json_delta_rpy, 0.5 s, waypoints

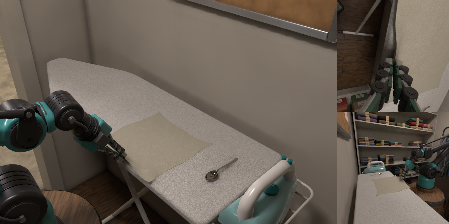R 434 159 916, 38 38 -84, 59 60 54, 2. Camera 602 -586 1569, -3 83 -56, 100 4 0

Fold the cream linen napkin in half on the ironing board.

{"arm": {"position": {"x": 10.6, "y": 9.8, "z": 6.1}, "rotation": {"roll": -6.6, "pitch": 6.8, "yaw": -0.8}, "grip": 0.00}}
